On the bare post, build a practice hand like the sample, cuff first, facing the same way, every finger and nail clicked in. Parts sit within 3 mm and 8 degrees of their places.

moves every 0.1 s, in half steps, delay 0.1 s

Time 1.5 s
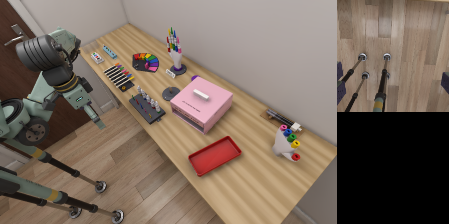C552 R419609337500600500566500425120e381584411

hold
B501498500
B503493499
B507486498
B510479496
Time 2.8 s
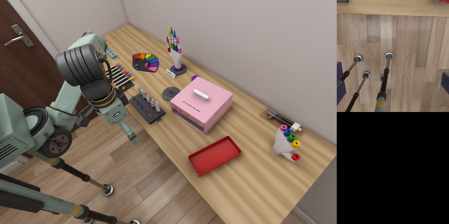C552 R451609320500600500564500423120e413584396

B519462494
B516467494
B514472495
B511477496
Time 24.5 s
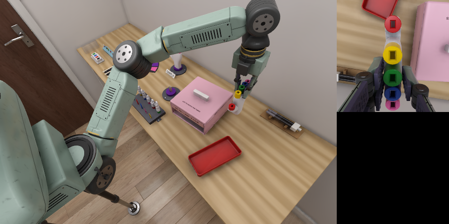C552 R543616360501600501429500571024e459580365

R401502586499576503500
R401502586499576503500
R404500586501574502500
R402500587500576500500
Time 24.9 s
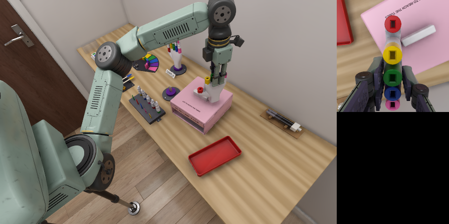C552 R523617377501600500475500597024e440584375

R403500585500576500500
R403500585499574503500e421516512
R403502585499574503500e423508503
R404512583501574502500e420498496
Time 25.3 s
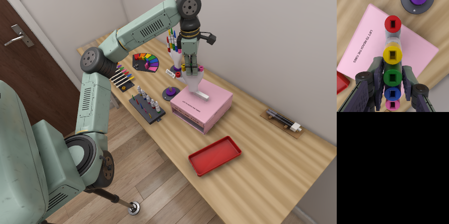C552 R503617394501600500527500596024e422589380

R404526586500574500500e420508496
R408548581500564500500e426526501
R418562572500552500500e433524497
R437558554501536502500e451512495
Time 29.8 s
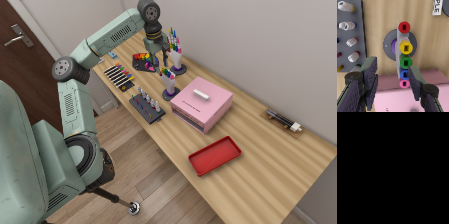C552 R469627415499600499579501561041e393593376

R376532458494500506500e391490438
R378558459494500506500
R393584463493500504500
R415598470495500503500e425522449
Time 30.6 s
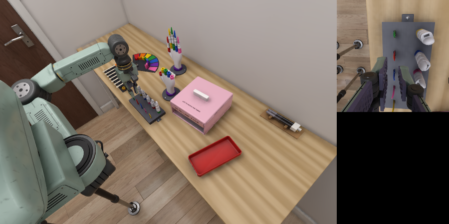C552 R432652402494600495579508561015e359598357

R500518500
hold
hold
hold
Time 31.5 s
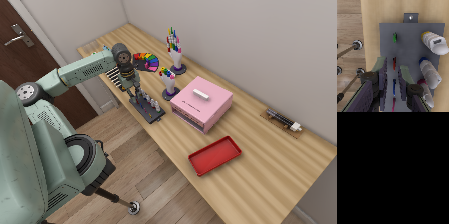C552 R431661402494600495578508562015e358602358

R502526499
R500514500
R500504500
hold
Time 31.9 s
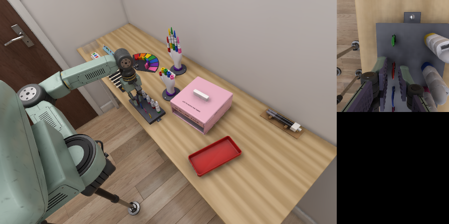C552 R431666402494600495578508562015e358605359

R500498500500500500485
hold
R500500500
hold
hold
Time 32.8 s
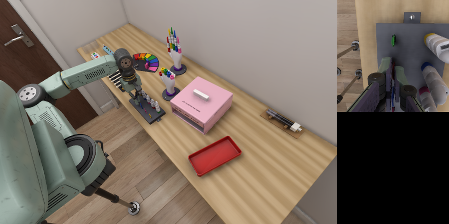C552 R431665402494600495578508562002e358605359

R503464498500498500500
R522436490500490500500
R545418482500482500500
R574422470500470500500
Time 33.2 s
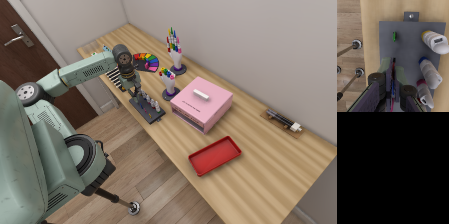C552 R433658401494600495577508564002e359601358

R593444462500462500500
R585476465498464501500
R564502474500474500500
R533520488499486498500
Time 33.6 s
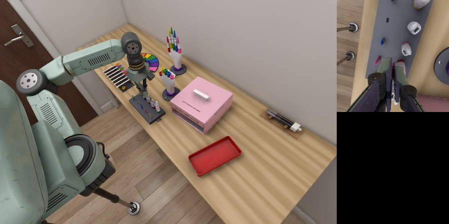C552 R449647395494600494560509580002e370591364

R513526494
R502518499
hold
hold
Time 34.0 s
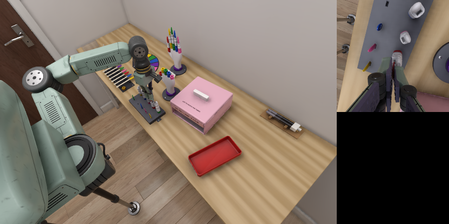C552 R454651393495600493555509583002e372592366

hold
R500502500
R500504500
R500508500
R500510500
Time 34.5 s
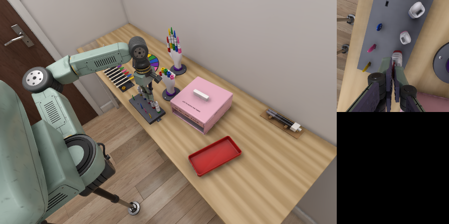C552 R454651393495600493555509583002e372593366

R500512500
R500512500
R500510500
R500506500
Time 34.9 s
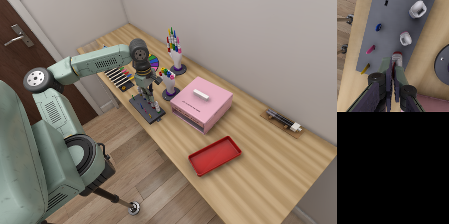C552 R454653393495600493555509583002e372594366

R500506500
R500508500
R500512500
R500514500
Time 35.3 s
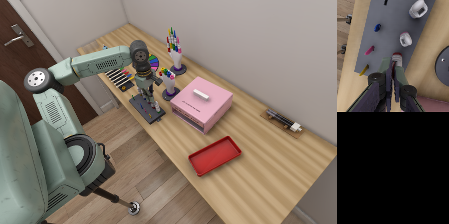C552 R454654393496600493555508583002e372594366

R500518500
R500522500
R500528500
R501502502
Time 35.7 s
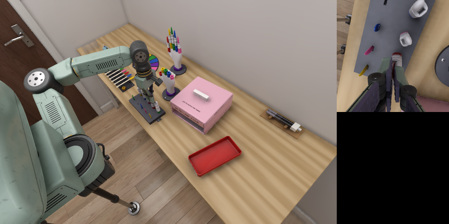C552 R454655393496600493555508583002e372594366

hold
R500502500
hold
hold
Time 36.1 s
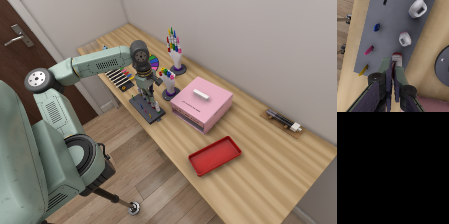C552 R454655393496600493555508583002e372594366

hold
R500502500500500500521
hold
hold
hold
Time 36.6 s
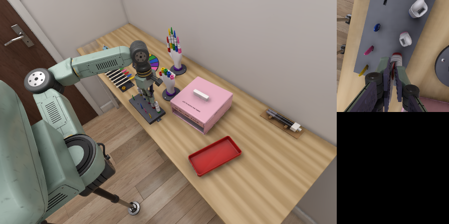C552 R454655393496600493555508583011e372594366

hold
hold
hold
R501504502505500497500
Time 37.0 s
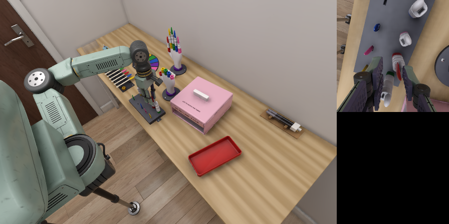C552 R454655393496600493555508583027e372594366

R502506503512500492500
R502514503512500492500
R501526502507500496500
R500538500
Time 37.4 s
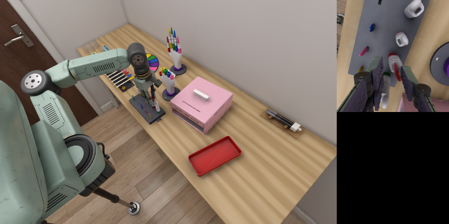C552 R454656394500600500555500583026e369595365

R500546500498500501472
R499538498498500501500
R498530497
hold
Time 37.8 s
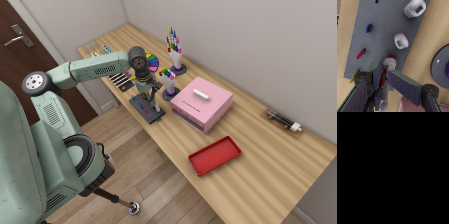C552 R454659394500600501555499583026e369596365

hold
hold
R499510498500500500504
R499492498
R499478498
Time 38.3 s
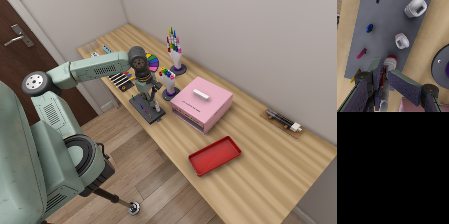C552 R454659394500600500555500583025e369596365

R497470499
R498478501
hold
hold
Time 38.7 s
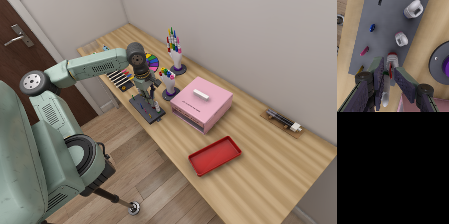C552 R454654393500600500555500583025e369594364

hold
R500500500500500500505
hold
hold
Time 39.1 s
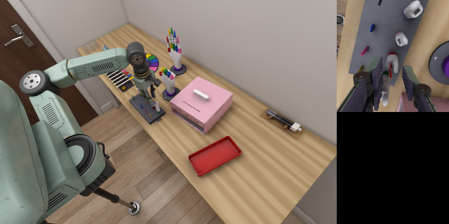C552 R454654393500600500555500583029e369594364

hold
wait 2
R500506500
R500512500500500500497
R500526500
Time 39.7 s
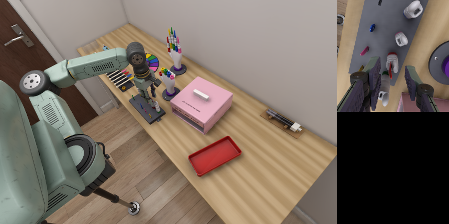C552 R454654393500600500555500583033e369594364

R500538500
R500538500
R500528500
R502514499
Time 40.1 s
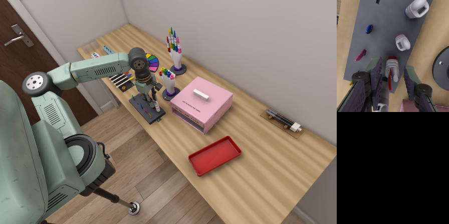C552 R454661394500600500555500583030e368597365

hold
hold
R500500500500500500470
hold
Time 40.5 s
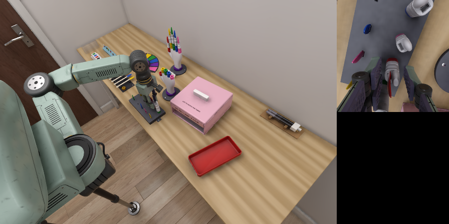C552 R454663393500600500555500583030e368598365

hold
hold
hold
hold
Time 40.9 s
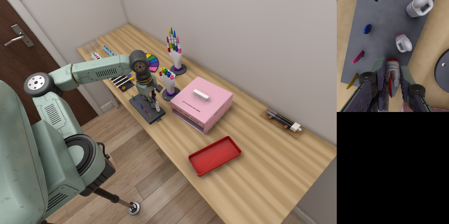C552 R454663393500600500555500583017e368598365

hold
hold
R500486500
R499470503
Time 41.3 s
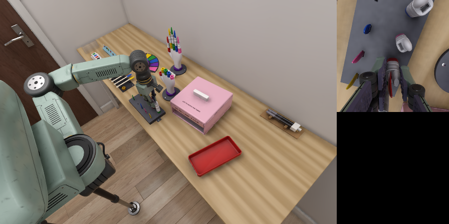C552 R454663393500600500555500583017e368598365

R500440514500502500500
R503416529500506500500
R508396559500514500500
R515394584498520501500
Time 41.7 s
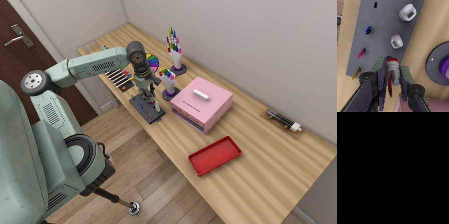C552 R454651396500600500557500582017e370594365

R522410601498524501500
R532430609501528502500
R540462603503528501500
R546486590503524501500
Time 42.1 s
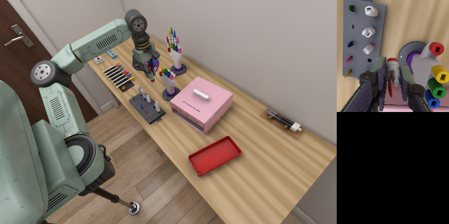C552 R458633415500600499569501572017e383590371

R539498565503518501500
R528502539503510501500
R514502517
R504502507502502499500
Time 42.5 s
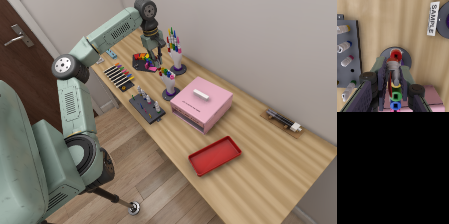C552 R466630429500600499578501562017e396591377

hold
hold
R500502500
R499504498
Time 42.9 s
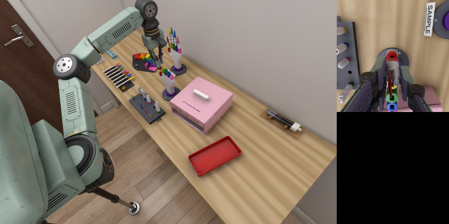C552 R467631430500600500579500562017e397591377

R499506498
R500510500
R500512500
R500512500
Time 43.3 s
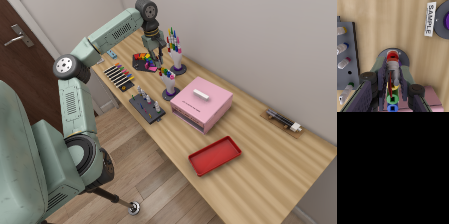C552 R467632430500600500579500562017e396591377

R500512500
R500512500
R500512500
R500512500
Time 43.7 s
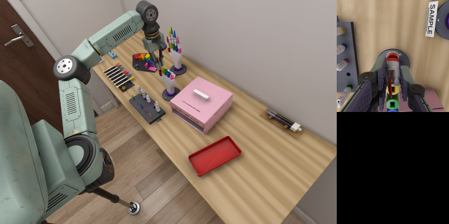C552 R467635430500600500579500562017e396593377

R500512500
R500512500
R500512500
R500512500
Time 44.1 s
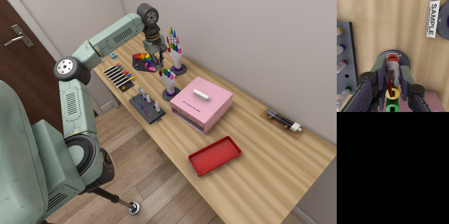C552 R467637430500600500579500562017e395594378

R500516500
R502520499
R502526499
R502530499
